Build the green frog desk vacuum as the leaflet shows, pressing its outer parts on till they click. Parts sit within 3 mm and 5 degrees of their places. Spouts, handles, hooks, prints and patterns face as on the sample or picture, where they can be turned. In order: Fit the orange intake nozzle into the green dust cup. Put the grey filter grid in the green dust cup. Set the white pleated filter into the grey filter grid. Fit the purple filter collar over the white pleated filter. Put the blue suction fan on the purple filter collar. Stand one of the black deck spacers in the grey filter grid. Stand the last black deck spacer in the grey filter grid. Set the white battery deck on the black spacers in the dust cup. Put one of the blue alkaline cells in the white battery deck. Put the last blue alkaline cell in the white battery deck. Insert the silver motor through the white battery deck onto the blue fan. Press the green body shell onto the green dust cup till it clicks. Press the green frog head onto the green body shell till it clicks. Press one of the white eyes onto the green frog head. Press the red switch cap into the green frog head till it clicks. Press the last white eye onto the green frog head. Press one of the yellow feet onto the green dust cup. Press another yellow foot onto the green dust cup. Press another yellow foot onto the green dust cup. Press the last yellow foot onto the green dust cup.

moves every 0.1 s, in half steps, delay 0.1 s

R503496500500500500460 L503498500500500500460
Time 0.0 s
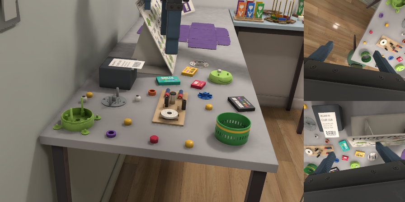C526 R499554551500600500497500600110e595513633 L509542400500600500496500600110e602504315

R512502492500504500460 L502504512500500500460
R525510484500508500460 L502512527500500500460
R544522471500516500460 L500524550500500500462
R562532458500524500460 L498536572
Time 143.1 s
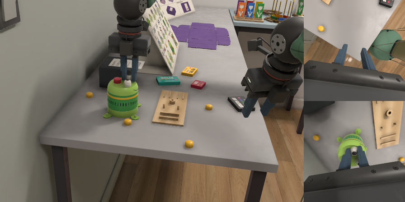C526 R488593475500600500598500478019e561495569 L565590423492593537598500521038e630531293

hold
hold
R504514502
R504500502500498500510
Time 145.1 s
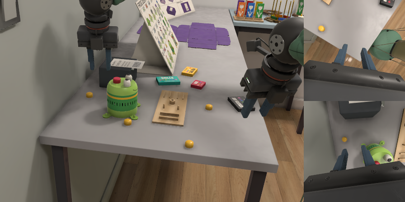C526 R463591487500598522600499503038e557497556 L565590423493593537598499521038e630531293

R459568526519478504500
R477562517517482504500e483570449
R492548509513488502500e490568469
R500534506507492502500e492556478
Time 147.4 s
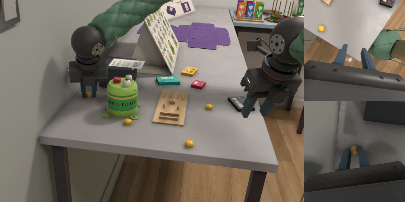C526 R455616493492593537598500520021e553517545 L565590423493593537598499521038e630531293

R506462492
R511450473
R517452455500502500500
R516458450500508500500
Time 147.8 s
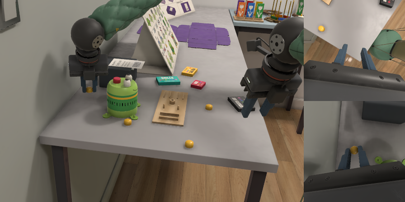C526 R456607487492593537598500520021e553511543 L565590423493593537598499521038e630531293

R515470459500514500500
R514480464500524500500
R516482466500532500500
R514482464500534500500
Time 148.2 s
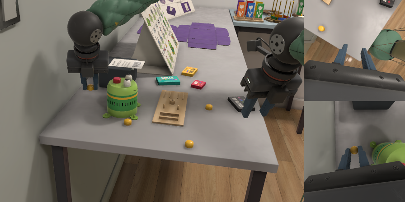C526 R459603479497593538600500506021e553511537 L565590423493593537598499521038e630531293

R516480463500534500500
R519482463500534500500
R519484463498534501500
R519490463500534500500
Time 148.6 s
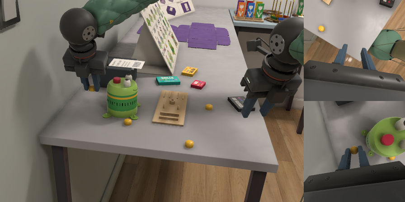C526 R462599469508593537597500477021e553513527 L565590423493593537598499521038e630531293

R519494463500536500500
R523502465500534500500
R527510470500534500500e504538449
R526522478500536500500e504540452
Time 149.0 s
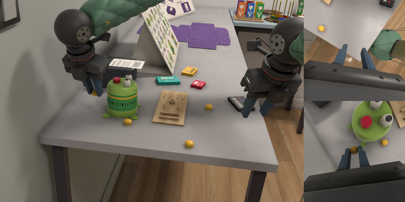C526 R466600461518593533588500452021e553516520 L565590423493593537598499521038e630531293

R525528486500536500500e502546462
R523534496500534500500
R518534503500532500500
R515532508498524501500
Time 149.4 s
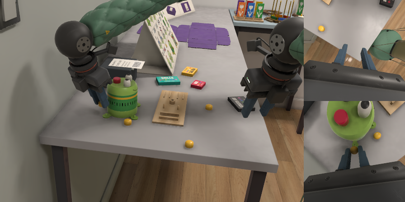C526 R470607459525592529574500433021e553520520 L565590423493593537598499521038e630531293

R512524508498514501500
R510512505500506500500
hold
hold
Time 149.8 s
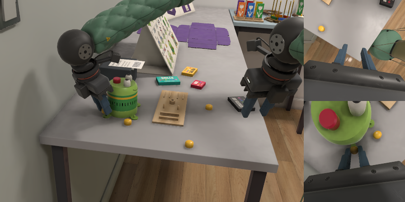C526 R472612459528593526568500426021e553523522 L565590423493593537598499521038e630531293

R503498503
hold
hold
R503496503
R504496505
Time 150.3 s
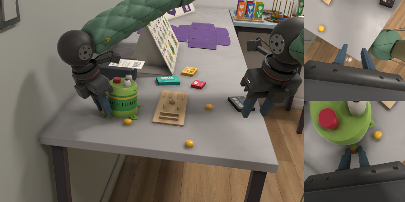C526 R472612460528593526568500426021e553523522 L565590423493593537598499521038e630531293

hold
R503496503
hold
hold
R504498505
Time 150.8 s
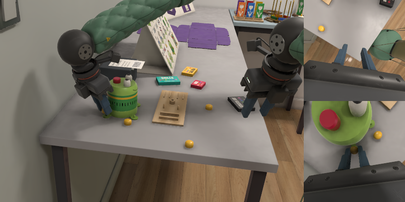C526 R472612460528593526568500426021e553523522 L565590423493593537598499521038e630531293

R504500507
R504500507
R502500506
R504502505
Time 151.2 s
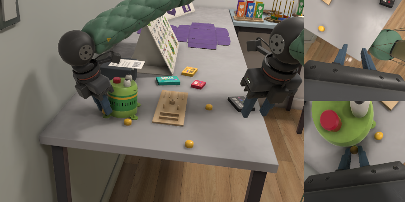C526 R472612461528593526568500426021e553523523 L565590423493593537598499521038e630531293

R503504503
R503504503
R503504503
R503504503
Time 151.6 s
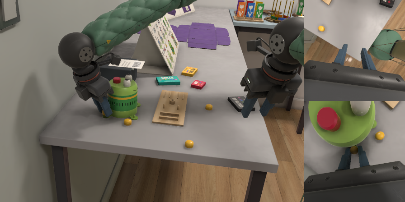C526 R472614461528593526568500426021e553524523 L565590423493593537598499521038e630531293

R504504502
R504506502
R501508502
R501516502
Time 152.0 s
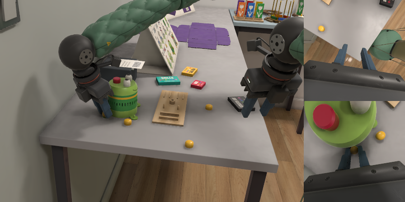C526 R472615461528592526568500426021e553525523 L565590423493593537598500521038e630531293

R504522502
R504526502
R503532503
hold
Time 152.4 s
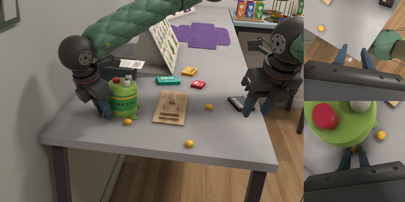C526 R472615461528592526568500426021e553526521 L565590423492593537598500521038e629531293

hold
hold
hold
R504512502
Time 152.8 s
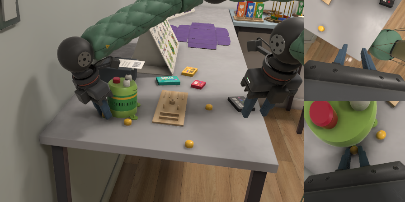C526 R472616461529592527567500426021e553528519 L565590423493593537598499521038e629531293

R504500502497500503510
R505498503497500503505
R505496503
R507496502
